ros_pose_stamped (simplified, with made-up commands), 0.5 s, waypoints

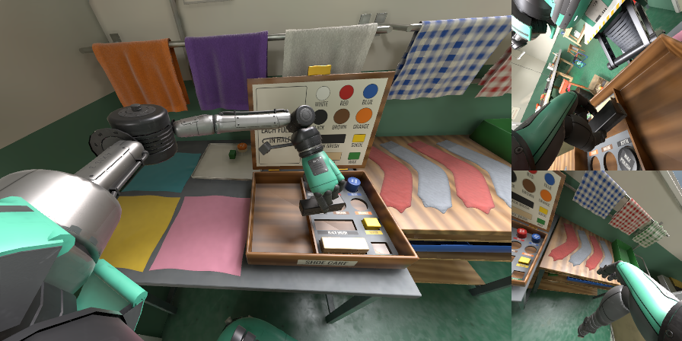R 404 -377 339, 0 0 -100, 100 0 0, 96, tips 15 -12 123, 21 106 124, 4 106 125, -13 107 122, -28 104 102. L 454 21 113, 13 -28 -95, 84 54 -4, 14, tips 15 -28 124, 15 -69 125, 6 -45 63, -10 -43 56, -22 -42 51. Base. Head 26 35. Camera 138 38 492, 65 36 -67, 43 -90 -6
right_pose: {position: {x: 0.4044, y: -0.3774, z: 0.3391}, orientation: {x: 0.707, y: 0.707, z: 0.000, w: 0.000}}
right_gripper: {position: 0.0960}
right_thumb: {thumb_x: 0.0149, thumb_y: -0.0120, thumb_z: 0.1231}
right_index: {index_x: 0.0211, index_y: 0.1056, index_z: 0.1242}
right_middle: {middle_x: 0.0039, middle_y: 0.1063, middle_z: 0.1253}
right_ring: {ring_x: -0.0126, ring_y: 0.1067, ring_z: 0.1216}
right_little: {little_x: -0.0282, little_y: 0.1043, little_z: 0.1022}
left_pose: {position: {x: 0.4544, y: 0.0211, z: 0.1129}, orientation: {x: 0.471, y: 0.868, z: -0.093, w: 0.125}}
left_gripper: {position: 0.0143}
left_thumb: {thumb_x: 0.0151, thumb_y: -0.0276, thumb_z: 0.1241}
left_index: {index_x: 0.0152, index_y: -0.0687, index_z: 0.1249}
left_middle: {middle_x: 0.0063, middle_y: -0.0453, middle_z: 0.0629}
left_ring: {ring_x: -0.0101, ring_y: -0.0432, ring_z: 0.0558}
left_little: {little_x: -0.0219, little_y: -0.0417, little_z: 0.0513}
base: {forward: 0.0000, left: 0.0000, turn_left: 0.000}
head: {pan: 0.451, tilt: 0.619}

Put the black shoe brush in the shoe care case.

right_pose: {position: {x: 0.4041, y: -0.3773, z: 0.3390}, orientation: {x: 0.707, y: 0.707, z: 0.000, w: 0.000}}
left_pose: {position: {x: 0.4672, y: -0.0299, z: 0.0828}, orientation: {x: 0.543, y: 0.824, z: -0.105, w: 0.119}}
left_gripper: {position: 0.0002}
left_thumb: {thumb_x: 0.0163, thumb_y: -0.0486, thumb_z: 0.1171}
left_index: {index_x: 0.0186, index_y: -0.0472, index_z: 0.1181}
left_middle: {middle_x: 0.0063, middle_y: -0.0446, middle_z: 0.0628}
left_ring: {ring_x: -0.0102, ring_y: -0.0435, ring_z: 0.0556}
left_little: {little_x: -0.0215, little_y: -0.0417, little_z: 0.0513}
base: {forward: -0.0001, left: 0.0000, turn_left: 0.000}
